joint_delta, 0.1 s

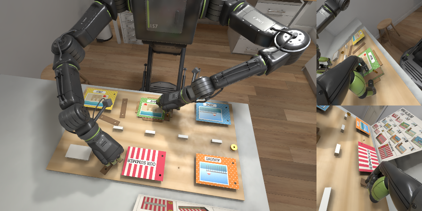R joints 75 25 -76 58 95 -57 -36, 628 -107 30, 0 0 -100, 50 87 0, 0, tips 21 44 80, 18 48 125, 6 43 74, -10 40 66, -22 39 60. L joints 93 42 -112 109 111 -38 -37, 395 62 24, -4 -1 -100, 0 100 -1, 17, tips 17 -24 107, 17 -68 108, 6 -45 63, -10 -43 56, -22 -42 51. Torso joints 334. Base. Camera 777 59 636, -54 -6 -84, -14 99 2

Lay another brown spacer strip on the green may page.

Rt500500500i499500500m500500500r500500500l500500500 L519502499507512493503505t499502500i500496500m500500506r500502505l500502505 B500500500
